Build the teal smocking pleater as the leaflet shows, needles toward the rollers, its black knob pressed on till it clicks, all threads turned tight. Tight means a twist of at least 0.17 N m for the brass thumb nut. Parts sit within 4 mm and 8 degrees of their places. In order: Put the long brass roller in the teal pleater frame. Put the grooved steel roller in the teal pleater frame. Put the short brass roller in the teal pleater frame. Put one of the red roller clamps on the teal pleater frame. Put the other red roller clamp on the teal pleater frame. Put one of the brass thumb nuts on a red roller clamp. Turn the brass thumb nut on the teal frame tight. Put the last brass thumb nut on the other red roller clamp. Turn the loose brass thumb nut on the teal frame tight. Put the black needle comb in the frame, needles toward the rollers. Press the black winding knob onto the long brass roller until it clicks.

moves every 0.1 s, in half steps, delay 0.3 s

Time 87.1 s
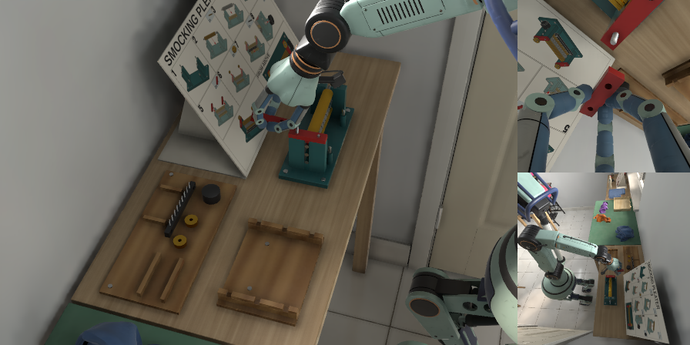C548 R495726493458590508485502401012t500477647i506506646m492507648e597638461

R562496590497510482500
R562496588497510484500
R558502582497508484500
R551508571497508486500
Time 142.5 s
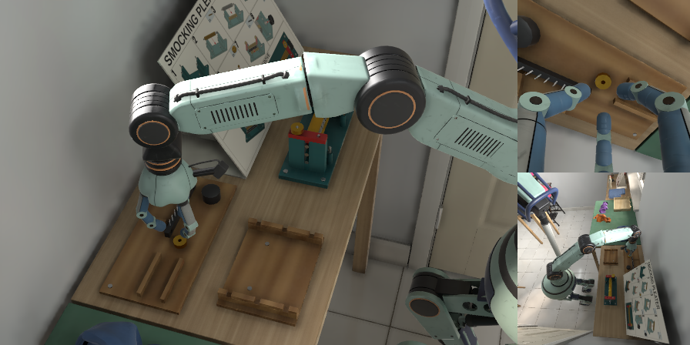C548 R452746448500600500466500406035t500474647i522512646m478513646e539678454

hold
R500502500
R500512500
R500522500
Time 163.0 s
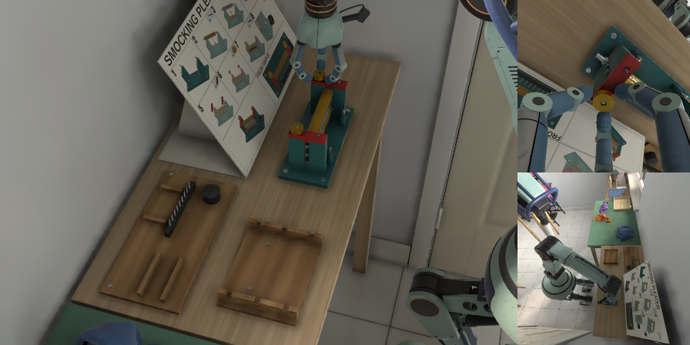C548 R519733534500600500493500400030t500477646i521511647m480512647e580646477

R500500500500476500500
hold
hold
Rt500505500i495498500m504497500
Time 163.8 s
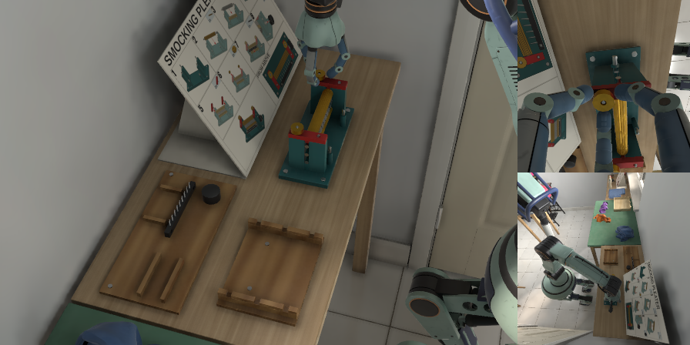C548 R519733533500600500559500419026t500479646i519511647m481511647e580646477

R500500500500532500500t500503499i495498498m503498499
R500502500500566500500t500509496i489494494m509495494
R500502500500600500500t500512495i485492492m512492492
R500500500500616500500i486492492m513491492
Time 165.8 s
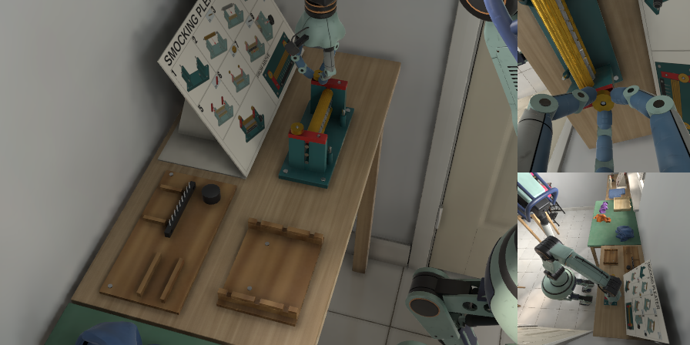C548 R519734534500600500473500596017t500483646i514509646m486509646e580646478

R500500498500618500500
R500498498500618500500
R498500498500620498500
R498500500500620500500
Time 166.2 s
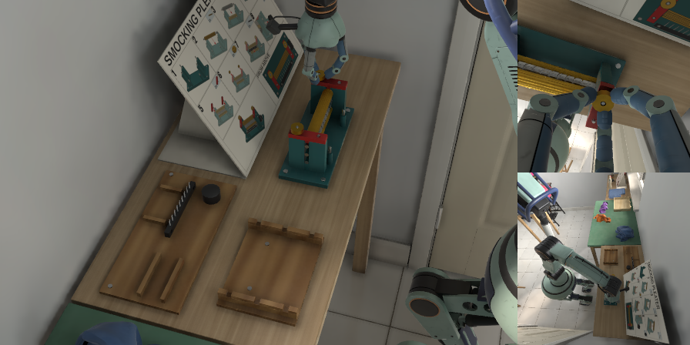C548 R519734534500600500558500582017t500483646i514509646m486509646e580646477

R498500500502618500500
R498500500502618500500i484488490m514488491
R498500500500608500500
R498500500500570500500
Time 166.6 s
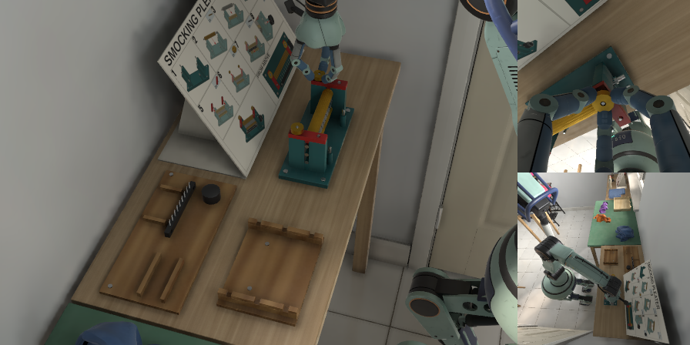C548 R519734534500600500600500506017t500483646i514509646m486509646e580646478

R498500500500526500500
hold
hold
R498500502500496500500t500511495i487491493m511490494
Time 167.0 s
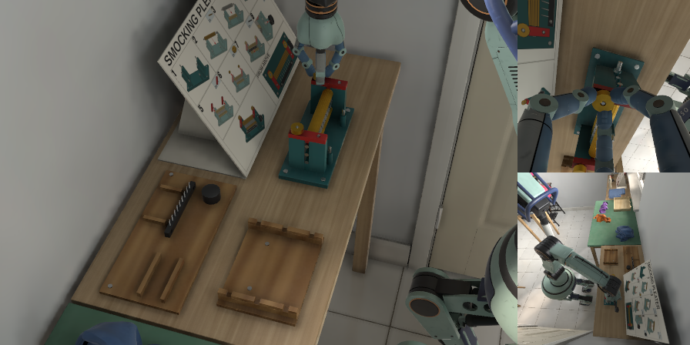C548 R519734533500600500584500446017t500483646i514509646m486509646e580646477

R498500502500494500500t500504498i496497498m504497498
R498500500500490500500t500499500i501500500m499500500
R498500500500478500500t500497500i503501500m498501500
R500500500500444500500t500495500i504501500m496502500
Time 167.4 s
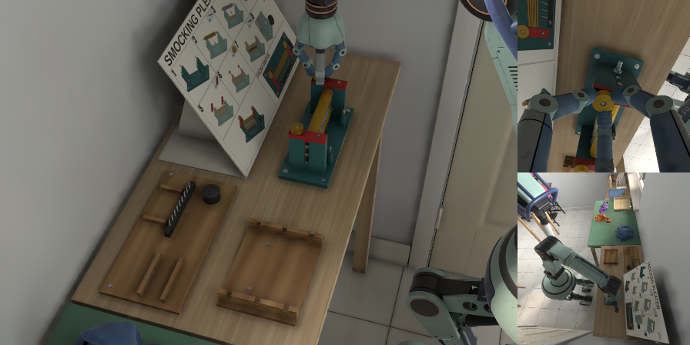C548 R519734534500600500584500446018t500483646i514509646m486509646e580646477

R500500500500408500500
R500500500500390500500t500498500
R500500500500388500500i502501500m498501500
R500500500498390500500
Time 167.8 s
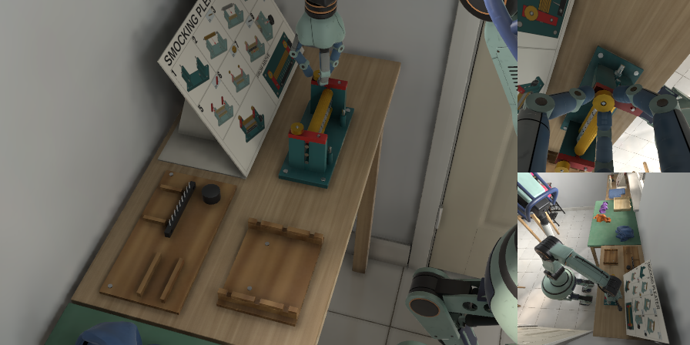C548 R519734534500600500596500474025t500478646i518511647m483511647e580646477

R500500500498388500500
R500500500500390502500t500499500m499500500
R500500500500390502500
R500500500498388500500
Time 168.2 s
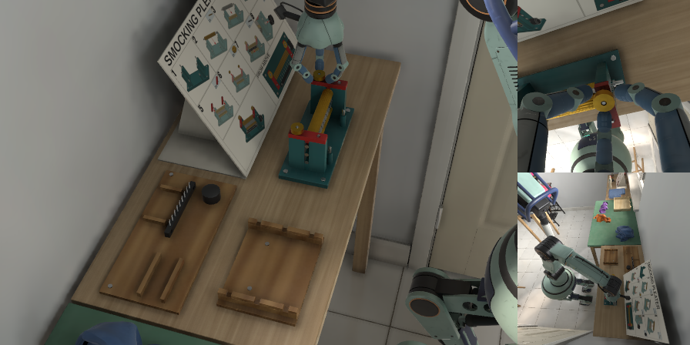C548 R519734534500600500584500554029t500477646i520511647m481512647e580646477

R500500502498388500500
R500500502500390500500
R500500500500386500500
R500500498500388500500
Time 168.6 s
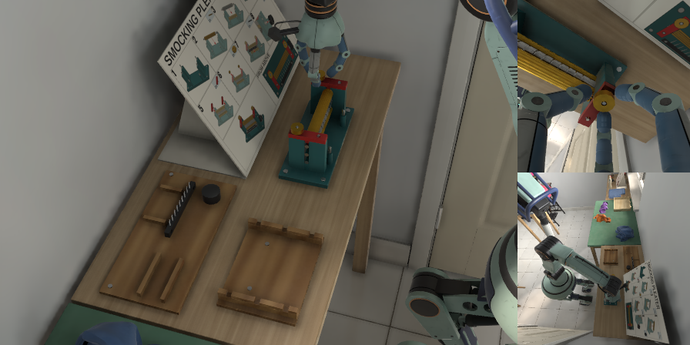C548 R519734534500600500517500598031t500476646i520512647m480512647e580646477

R500500500500388502500
R500500500500388502500
R500500500500388500500
R500500500500388498500
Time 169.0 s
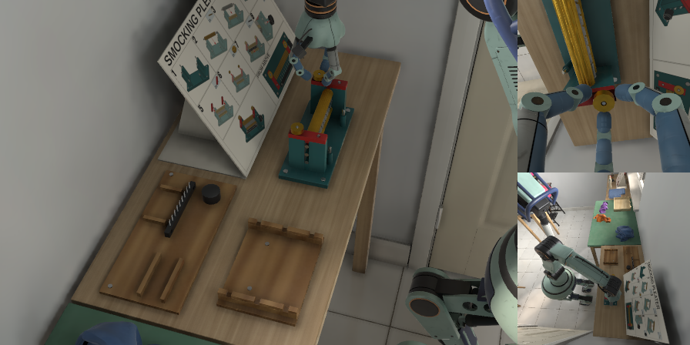C548 R519734534500600500439500579031t500476646i520512647m480512647e580646477

R500500500500388500500
R500500500498388500500
R500500500500388500500
R500500500500386500500
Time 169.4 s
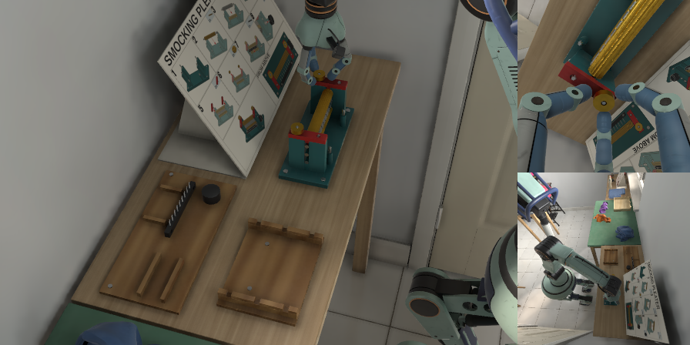C548 R519734534500600501400500508031t500476646i520512647m480512647e580646477

R500500500500386500500
R500500500500390500500
R500500500500388500500
R500500500500390500500
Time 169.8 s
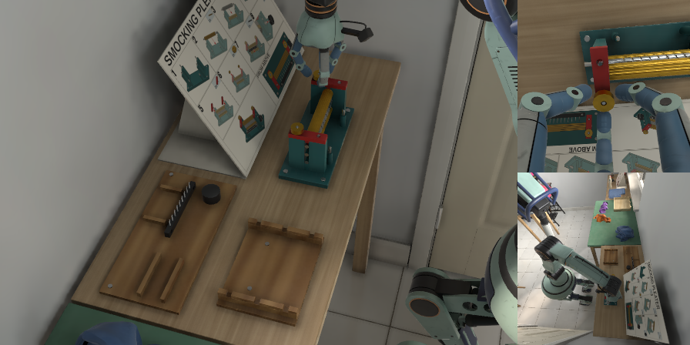C548 R519734534500600500428500431031t500476646i520512647m480512647e580646477

R500500500500390502500
R500500500500388502500
R500500500500396500500
R500500500500434500500
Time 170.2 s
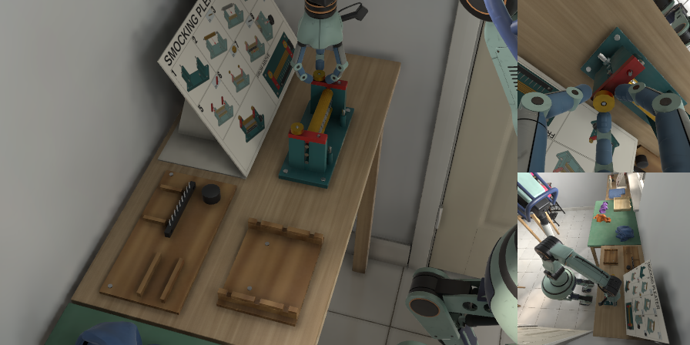C548 R519734534500600500502500400031t500476646i520512647m480512647e580646477

R500500500500476500500
hold
hold
Rt500504500i495497500m504497500
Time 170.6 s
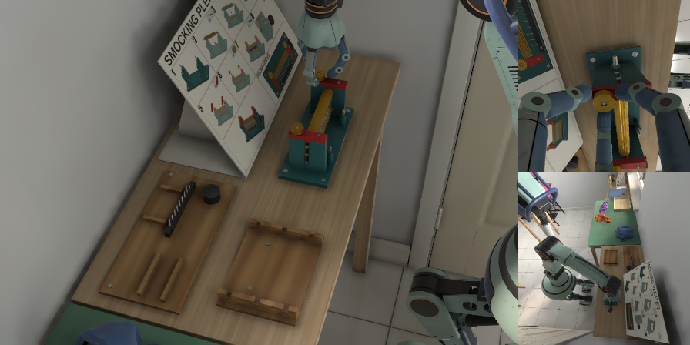C548 R518734534500600500559501419031t500476646i520512647m480512647e580646477

R500500500500502500500
R500500500500506500500t500504500m504497500
R500500500500510500500t500504500i495497500m505497500
R500500500500518500500t500504500i499500500m502499500
R500500500500532500500t500502499i496498498m504498498
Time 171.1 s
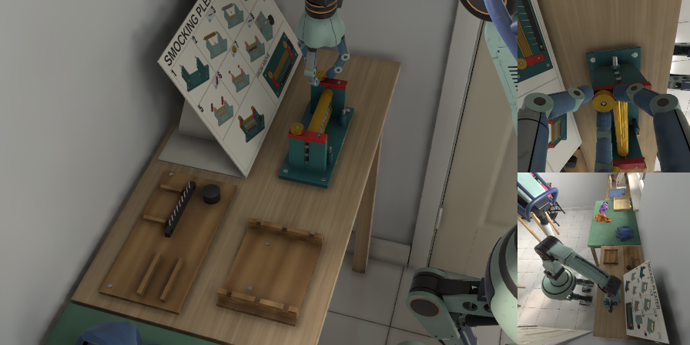C548 R519734534500600500559501419024t500479646i517510647m482510647e580646477

R500502500500568500500t500507497i489494494m510494494
R500502500500600500500t500512494i482491490m516489490
R500500500500614500500t500513494i481491489m517488490
R498500500500618498500t500512494i481493490
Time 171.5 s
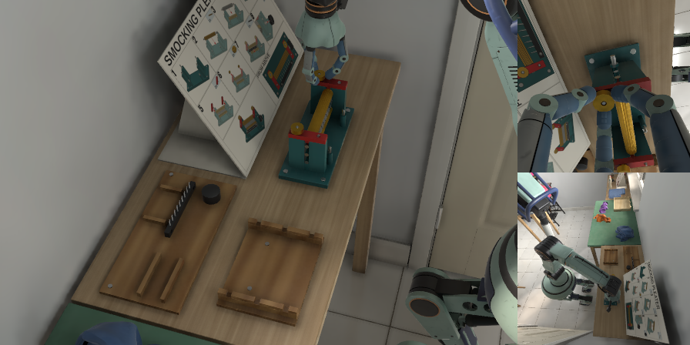C548 R519734534500600500546501411021t500481647i516508647m484510647e580646477

R498498500500618498500
R500498500500620500500m516488490
R500498500500618500500i481494490
R500498500500618500500
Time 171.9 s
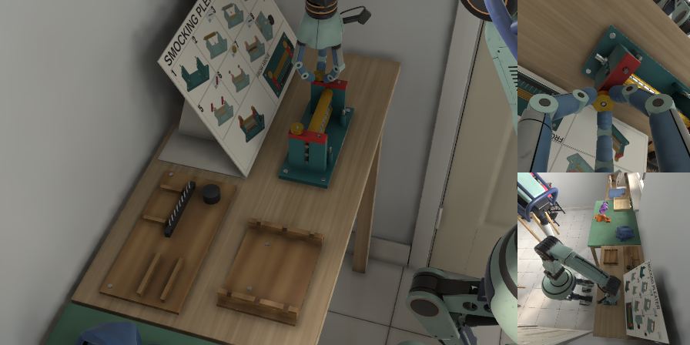C548 R519734534500600500468500405018t500483646i515507646m486509646e580646477

R498500502500620500500
R500498502500618500500
R500498502500618498500
R500498502500620498500
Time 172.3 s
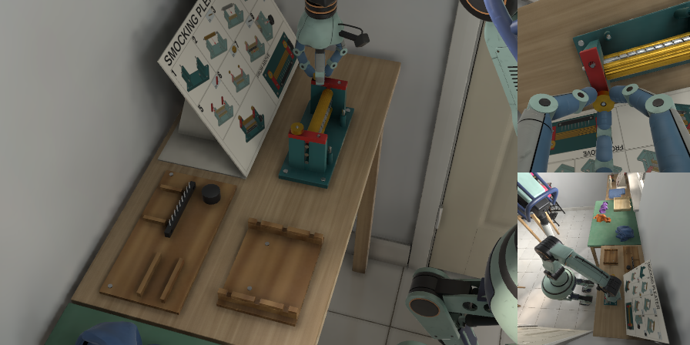C548 R519734533500600500406500465018t500483646i515507646m485509646e580646477

R500498502502620500500
R500498502502620500500i480495490m516488490
R500498500500620500500
R500498500500618500500
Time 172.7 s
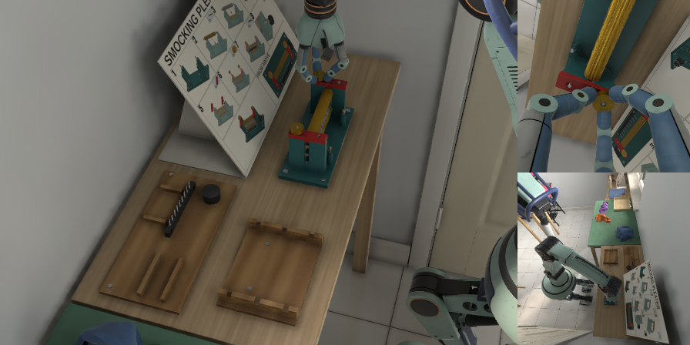C548 R518734533500600500413500550018t500483646i515507646m485509646e579647478

R502498500500618500500
R502498500500618500500
R502498500500620500500
R502498500500620498500
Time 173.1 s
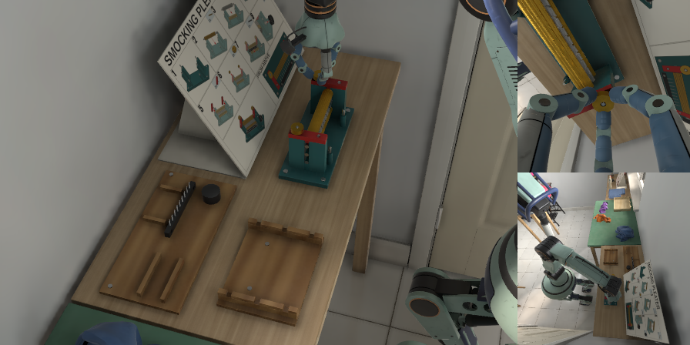C548 R518734534500600500485500599018t500483646i514508646m485509646e580646477

R502498500500618498500
R502498500500620500500
R502498498502620500500
R500498498500618498500
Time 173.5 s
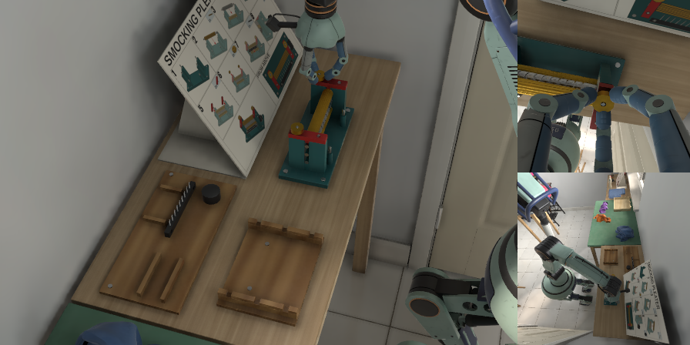C548 R518734534500600500566500575018t500483646i514508646m485509646e580647478

R500498498500618498500
R500498498500612500500
R500498498502570500500
R500498498500524500500
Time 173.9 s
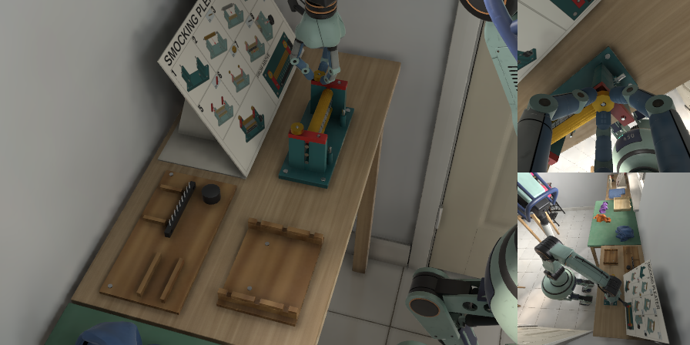C548 R519734534500600500600500496018t500483646i514508646m485509646e580647478

hold
hold
R498498498500496500500t500509496i486495493m513491493
R498498498500494500500t500503499i495499498m504497498
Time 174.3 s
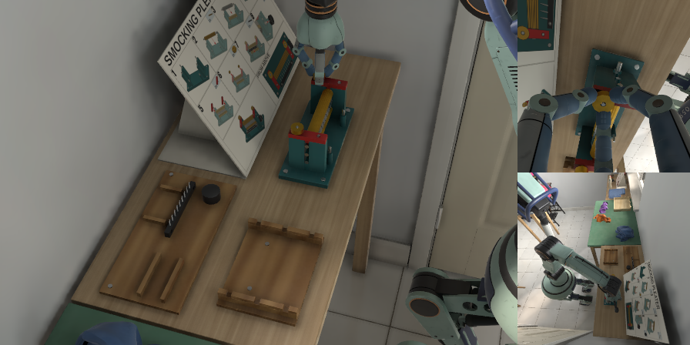C548 R519734534500600500584500445018t500483646i514508646m485509646e580646477

R500498498500490500500t500499500i501500500m499500500
R500498498500478500500t500497500i502501500m497501500
R500498500500442500500t500496500i503502500m497502500
R500500500500404500500
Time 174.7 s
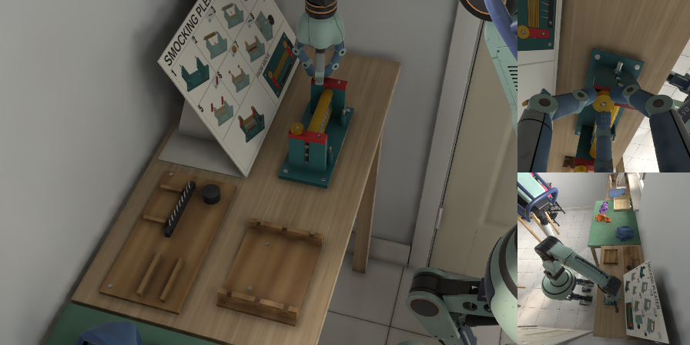C548 R519734534500600500585500447019t500482646i515508646m484509647e580646478

R500500500500386500500t500499500i503502500m498502500
R500500500500384500500t500499500
R500500500498386500500
R500500500498384500500t500499500i501501500
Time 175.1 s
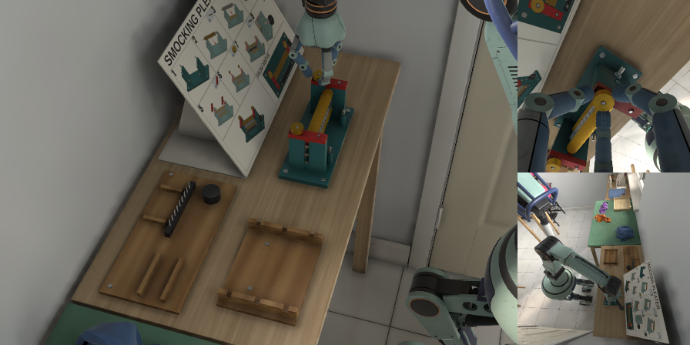C548 R519734534500600500599500485026t500478646i518510647m481510647e580646477

R500500500500384502500
R500500500500384502500
R500500500500382500500
R500502500500384500500
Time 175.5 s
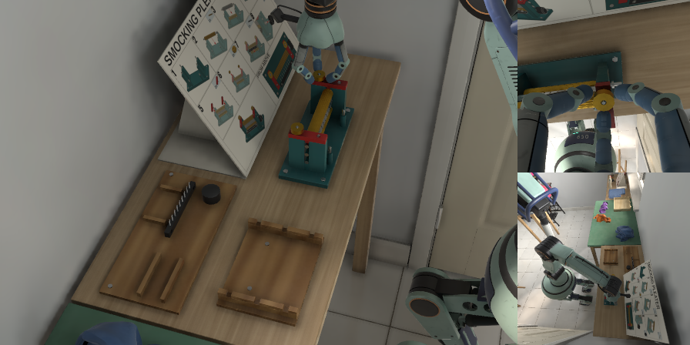C548 R519734534500600500576500565029t500477646i520511647m480511647e580647478

R500500500498384500500
R500500500498384500500
R500500500500384500500
R500500500500384500500
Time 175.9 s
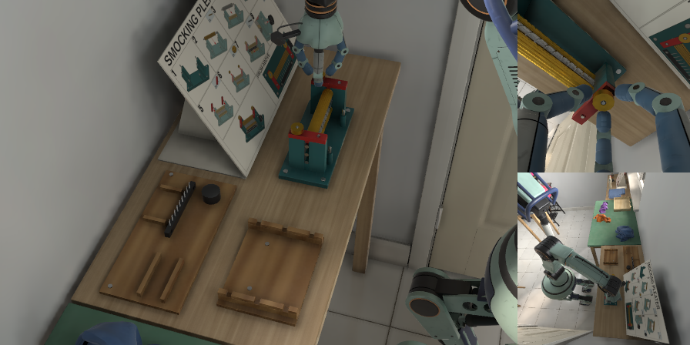C548 R519734534500600501499499600030t500477646i520512647m480511647e580646477

R500500500500386500500
R500500500500382500500
R500500500500382500500
R500500500498386500500
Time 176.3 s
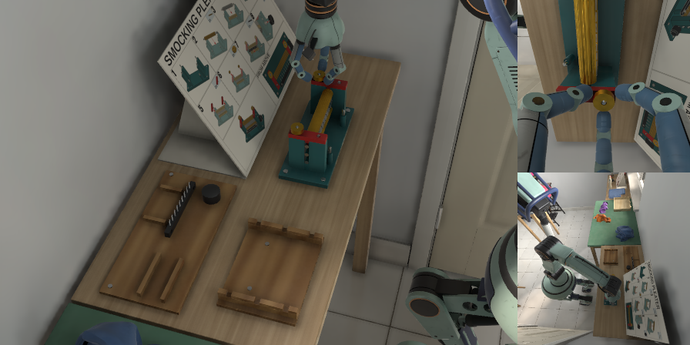C548 R519734534500600500424500564030t500477646i520512647m480511647e580646477

R500500500498384500500
R500500500500384500500
R500500500500384502500
R500500500500384502500
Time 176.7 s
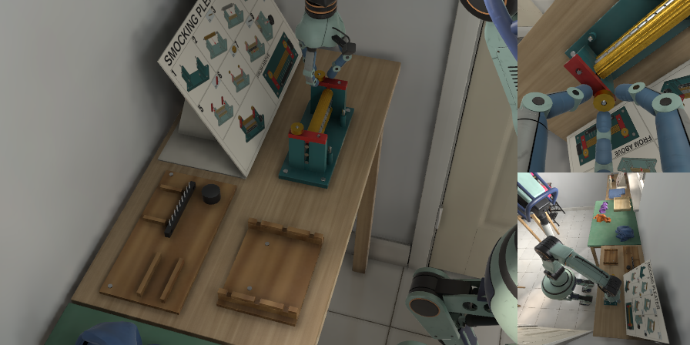C548 R519734534500600500401500483030t500477646i520512647m480511647e580646477

R500500500500382500500
R500500500500382500500
R500500500500384500500
R500500500500392500500
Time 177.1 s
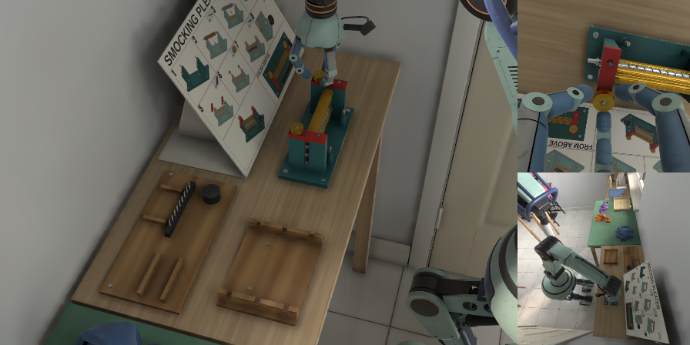C548 R519734534499600500448500414030t500477646i520512647m480511647e580646477

R500500500500432500500
R500500500500476500500
hold
hold
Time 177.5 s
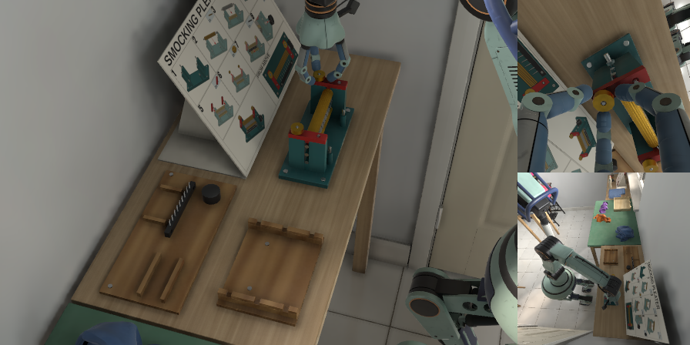C548 R519734534500600500531500405030t500477646i520512647m480511647e580646477

Rt500504500i495497500m504497500
R500500500500502500500
R500500500500506500500t500504500m505497500
R500500500500510500500t500504500i495497500m505498500
R500500500500518500500t500499500i497499500m501500500
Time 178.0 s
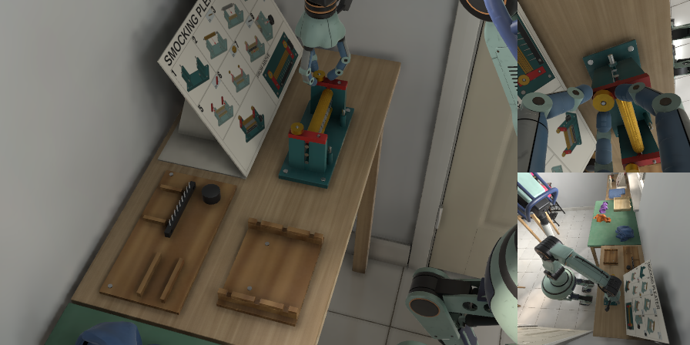C548 R519734534500600500541500409028t500478646i519511647m481511647e580646477

R500500500500532500500t500509496i487493493m513493493
R500500500500562500500t500518490i477487484m523486484
R498500500500592500500t500519490i476488484m523485484
R498500500500606500500i475489484m523484484
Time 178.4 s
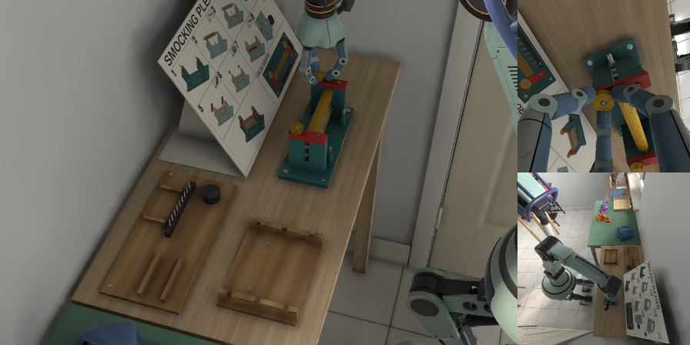C548 R519734534500600500533500406021t500481647i516509648m484510648e580646477

R500498500500606500500t500520489i472489481m525482481
R500498500502608500500t500522487i469488478m527480478
R500498502502606498500t500523487i468487477m528479477
R500498502500606500500
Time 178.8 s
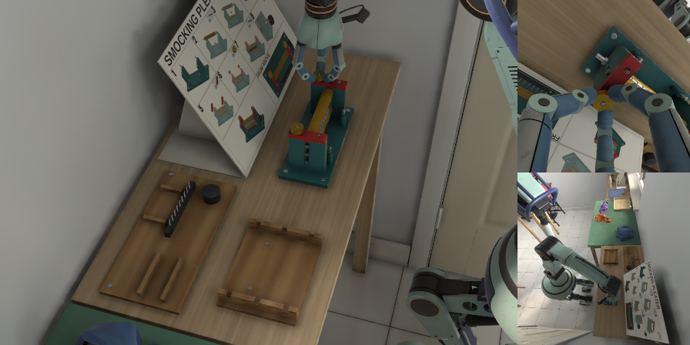C548 R519734534500600500474500403017t500483645i515505646m486510646e580646478

R500498502500608500500t500523487i468488477
R500498500500606500500
R500498500500608500500
R500496502500608500500
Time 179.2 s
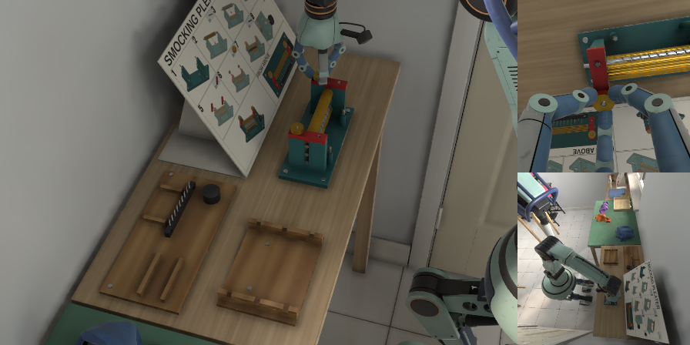C548 R519734533500600500412500452017t500483645i515505646m487510646e580646477

R500496502500608500500i467489477m528478477
R500496502500608500500
R500496502500608500500
R500496502500606498500
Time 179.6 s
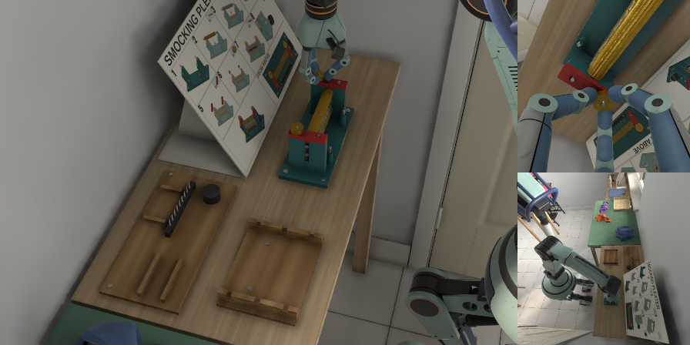C548 R519734533500600500404500529016t500483645i515506646m486510646e580646477

R500496502500608498500
R502496500500608500500i466490477m527477477
R502496500502610500500
R502496500502610500500i465494477m525473476
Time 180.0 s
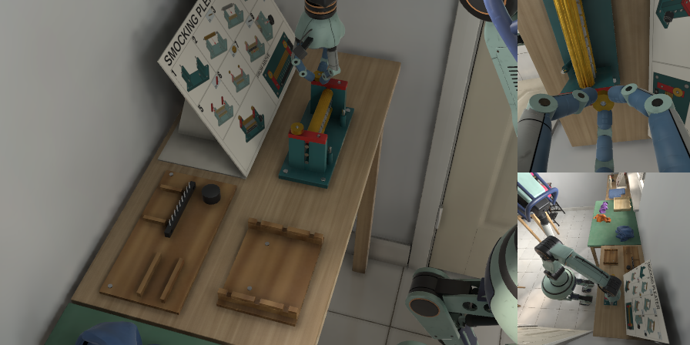C548 R518734534500600500454500589016t500483645i515506646m486510646e580647478

R502496500500600500500
R502496502500564500500i464498477m523469476
Rt501522487i463500477m521468476
Rt501523487i463502478m519466476
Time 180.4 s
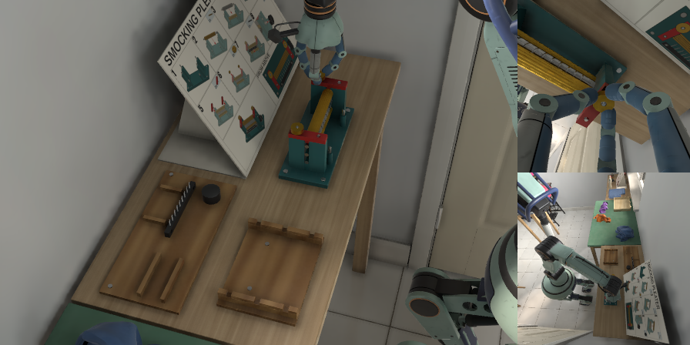C548 R518734533500600500532500595016t500484645i516501645m489514646e580646477

Rt501523487i465504479m519465476
R506496498500504500500t501522487i466505480m520464475
R506496496500520500500t501523486i466506480
R506496496500538500500t501523486i466506480m520463474
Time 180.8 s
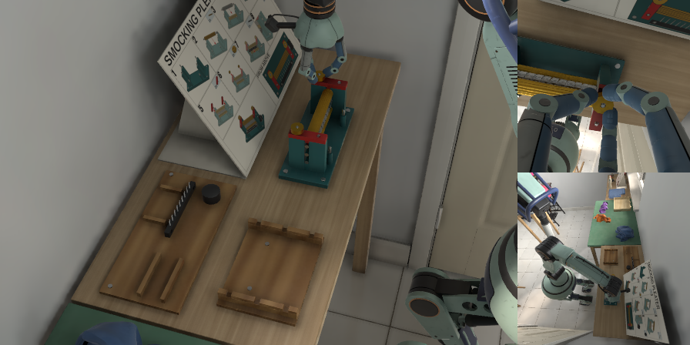C548 R518734534500600500557500582015t500484645i514499644m490515646e579647478

R506496494500546500500t501524486i471498481
R503496492500542500500t501524486i479491485
R502498494498528500500t501525486i488477486m519468477
Rt501525484i498482494m523488483
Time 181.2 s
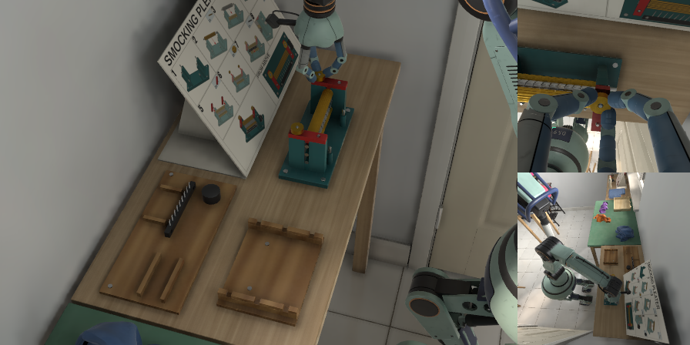C548 R518734535500600501568500573015t500483645i505512643m489513646e579647478

Rt500521488i500488498m525503488
Ri498490497
Rt500522487i494493494m523499486
Rt500517489i498495497m519500489
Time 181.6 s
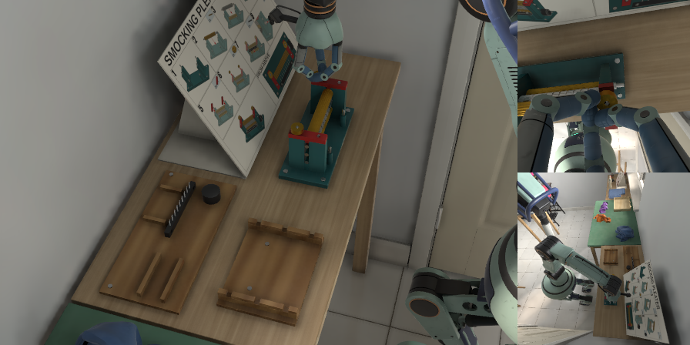C548 R518734533499600500582501557011t500487644i488503632m490488638e580646477

Rt500505496i512504506m506507499
Rt500491501i526512511m490516506
Rt500488501i528513511m484519507
Rt500489501i527512510m484518507
